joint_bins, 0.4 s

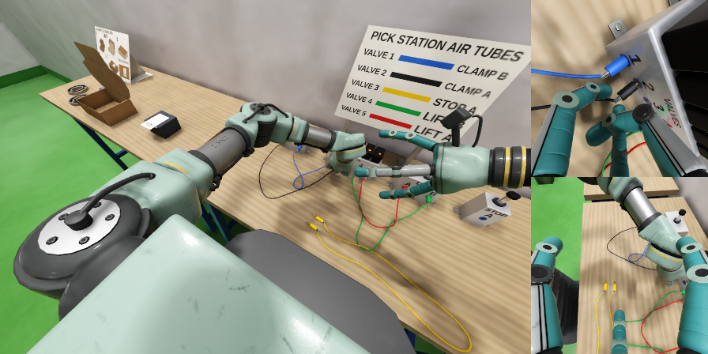R joints 60 34 -35 122 -116 95 -97, 436 -31 318, 9 81 -58, 83 -38 -40, 142, tips 0 -82 147, 71 41 147, -71 41 147. L joints 79 13 -100 74 -148 75 53, 667 44 50, 50 0 -87, 87 1 50, 29, tips 0 -28 101, 17 -9 146, -17 -10 147. Torso joints 430. Base. Head 33 52. Camera 91 40 609, 52 33 -79, 54 -84 0

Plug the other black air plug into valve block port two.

128 128 128 128 128 128 128 255 128 128 128 128 128 128 128 128 128 128 128 128 128 128 128 128 52 128 128 129 127 128 129 129 129 128 128 128 128 128 128 128
